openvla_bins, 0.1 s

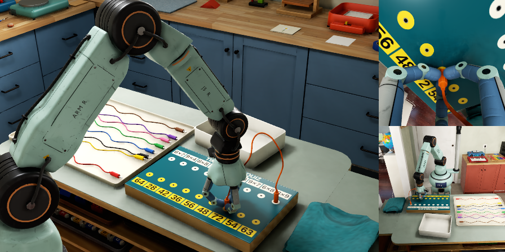R 95 207 1304, 2 87 49, 99 5 -13, 7, tips 0 -10 132, 11 5 133, -11 6 132. Base. Camera 1669, -2 -87 -49

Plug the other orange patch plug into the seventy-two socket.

128 128 128 128 128 128 23 128 128 128 128 128 128 128 128 128 128 128 128
